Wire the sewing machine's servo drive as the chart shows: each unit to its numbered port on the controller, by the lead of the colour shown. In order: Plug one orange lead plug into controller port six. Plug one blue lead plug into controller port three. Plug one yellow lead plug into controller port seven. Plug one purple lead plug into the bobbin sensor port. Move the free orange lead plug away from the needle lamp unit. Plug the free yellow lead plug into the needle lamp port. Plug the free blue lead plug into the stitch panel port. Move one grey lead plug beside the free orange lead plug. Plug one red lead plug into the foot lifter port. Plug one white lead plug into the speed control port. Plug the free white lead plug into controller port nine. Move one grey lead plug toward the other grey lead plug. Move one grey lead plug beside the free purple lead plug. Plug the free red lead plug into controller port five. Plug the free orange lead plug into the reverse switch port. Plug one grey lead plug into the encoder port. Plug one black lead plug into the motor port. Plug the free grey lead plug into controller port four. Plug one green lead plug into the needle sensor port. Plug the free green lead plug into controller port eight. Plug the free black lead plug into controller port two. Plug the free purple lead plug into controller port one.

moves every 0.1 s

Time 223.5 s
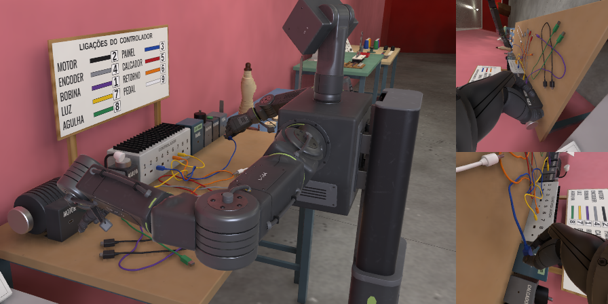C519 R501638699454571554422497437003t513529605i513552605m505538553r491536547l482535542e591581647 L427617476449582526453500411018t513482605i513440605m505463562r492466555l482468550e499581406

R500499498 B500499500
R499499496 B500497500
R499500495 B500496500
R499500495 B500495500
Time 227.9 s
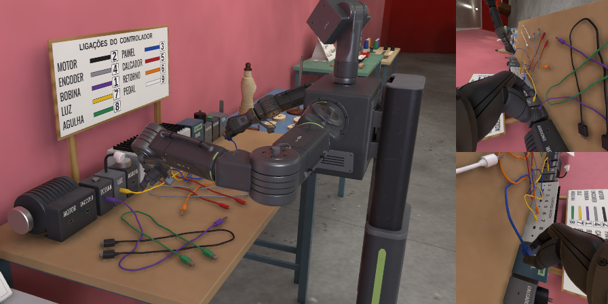C519 R500638698454571554422497437003t512529605i513552605m505538553r491536547l482535542e607582701 L449617529449582526453500412018t513482605i513440605m505463562r492466555l482468550e520581459

R499499494 B500496500
R499499495 B500497500
hold
hold
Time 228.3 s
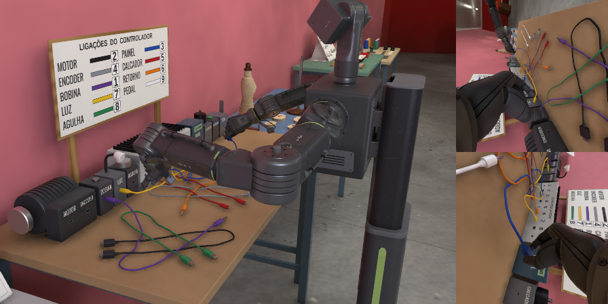C519 R500638698454571554422497437003t512529605i513552605m505538553r491536547l482535542e607582703 L450617530449582526453500411018t513482605i513440605m505463562r492466555l482468550e521581460

hold
hold
hold
hold
hold
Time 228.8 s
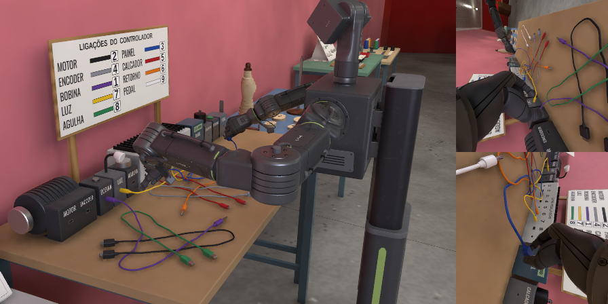C519 R500638698454571554422497437003t512529605i513552605m505538553r491536547l482535542e607582703 L450617530449582526453500411018t513482605i513440605m505463562r492466555l482468550e521581460

R500500501500497500500
R500500502500493500500
R498500504500487499500
R497499505500483500500t502514495i501487496
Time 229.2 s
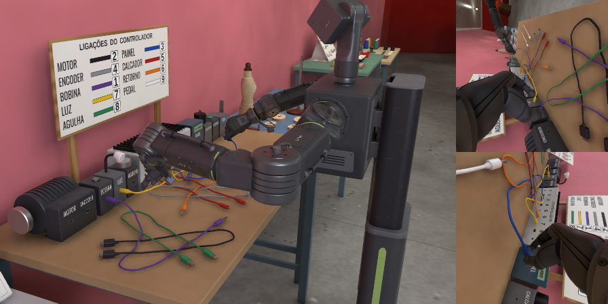C519 R500638698450571550428498430003t512529605i513552605m505538553r491536547l482535542e607582703 L450617530449582526453500412018t513482605i513440605m505463562r492466555l482468550e521581460

R496498507500482500500
R495497508500482501500t502515495i502487496
R495497508500481501500t502515494i503484494
R494497507500480501500t502513495i503486495
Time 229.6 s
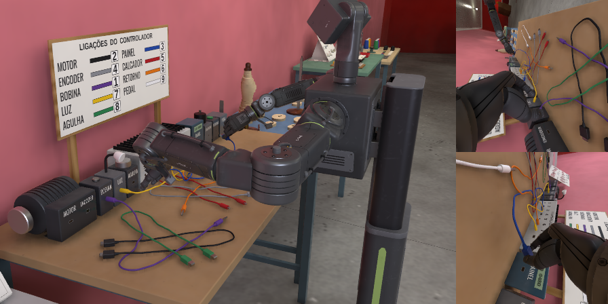C519 R498638701441571538444499417002t512530604i513552606m505538553r491536547l482535542e605580703 L450617530449582526453500412018t513482605i513440605m505463562r492466555l482468550e521581460

R491500507499480501500i503485495
R485504508499483501500i502486495
R477511511499488501500t502517494i502483494
R470518513t501513495i501486495
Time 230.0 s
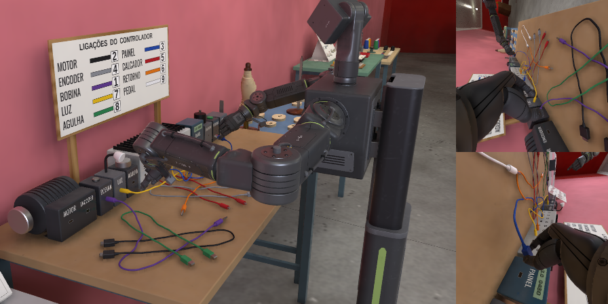C519 R493639703435571527459497409003t513530604i514552606m505538553r491536547l482535542e598583704 L450617530449582526453500411018t513482605i513440605m505463562r492466555l482468550e521581460

R470520513
R476517510t501515495i502484494
R485511507501500501500t502518493i503482493
R492505504t502521492i504479491
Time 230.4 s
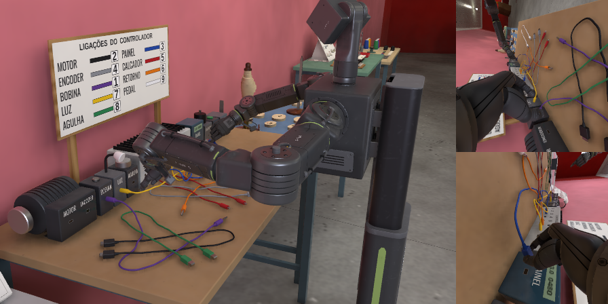C519 R484646707434571525461497408002t513530604i513552606m505538553r491536547l482535542e588587703 L449618530449582526453500411018t513482605i513440605m505463562r492466555l482468550e521581460

Rt501516494i502483494
R499500501t501513496i503487496e499505499
R500500500e500507499
Re501507499
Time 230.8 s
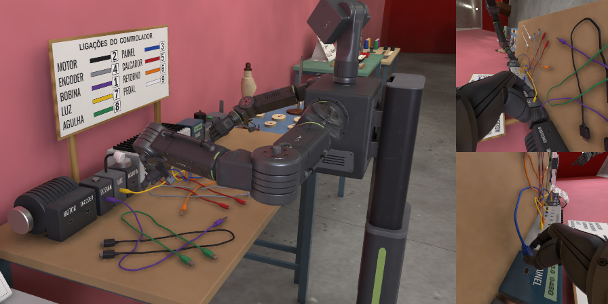C519 R483646707434571526461497408003t513530604i514552606m505538553r491536547l482535542e587589703 L450617530449582526453500412018t513482605i513440605m505463562r492466555l482468550e521581460

Ri501486495
hold
hold
hold
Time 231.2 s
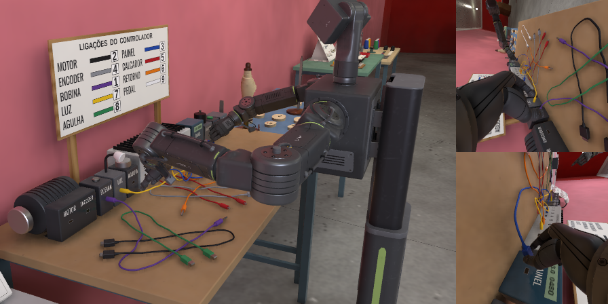C519 R483646707434571526461498408003t512530605i513552606m505538553r491536547l482535542e587590703 L450617530449582526453500411018t513482605i513440605m505463562r492466555l482468550e521581460

hold
hold
hold
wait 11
Rt500513495
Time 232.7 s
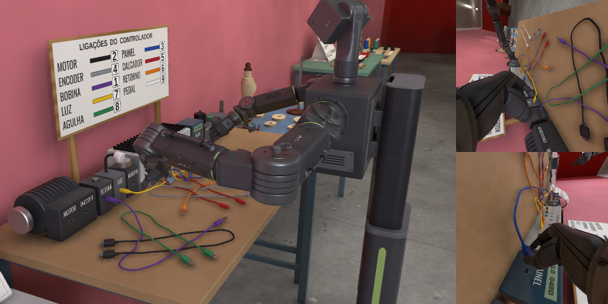C519 R483646707434571526461497408003t512530605i513552606m505538553r491536547l482535542e587590703 L450617530449582526453500412018t513482605i513440605m505463562r492466555l482468550e521581460

hold
hold
R495502505498500497500
R488504510497499493500
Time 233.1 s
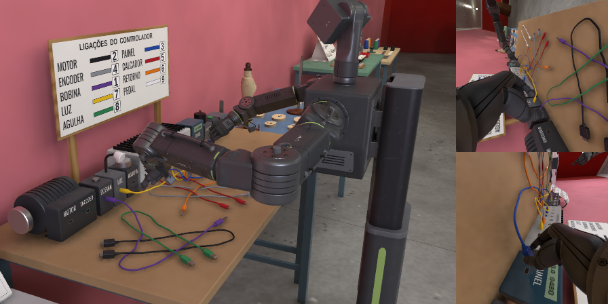C519 R483646708434571526461497408003t512530604i513552606m505538553r491536547l482535542e587590703 L450617530449582526453500412018t513482605i513440605m505463562r492466555l482468550e521581460

R483505513496499491500
R483505513497499491500
R488504510498500494500t501516495i503483494
R494502505499500496500t501513496i503485495
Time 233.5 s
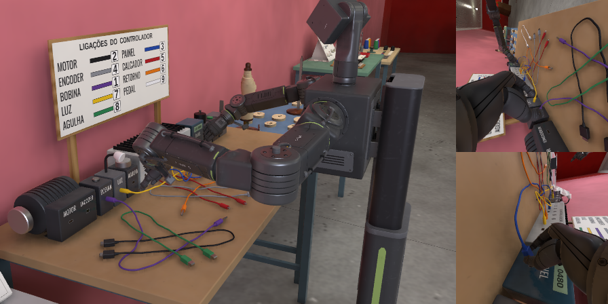C519 R477649712441578522462497407003t512530604i513552606m505538553r491536547l482535542e576591701 L449618530449582526453500411018t513482605i513440605m505463562r492466555l482468550e521581460

hold
Ri502486495
hold
hold
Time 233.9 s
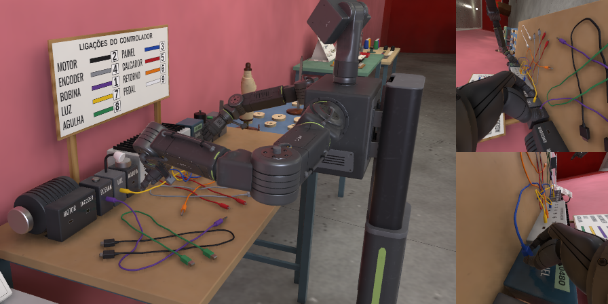C519 R477649712443579521462498408003t512530604i513552606m505538553r491536547l482535542e575591701 L450617530449582526453500412018t513482605i513440605m505463562r492466555l482468550e521581460

R501499501
hold
R500498502
R499499502
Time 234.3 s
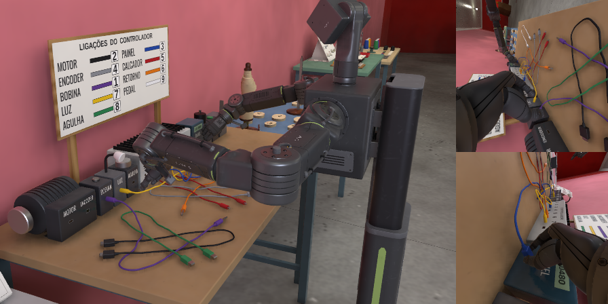C519 R477649713443579522462498408003t512530605i513552606m505538553r491536547l482535542e575591700 L450617530449582526453500412018t513482605i513440605m505463562r492466555l482468550e521581460

R498499502
R497499501
R497498501
R498497501t501514495i503485494
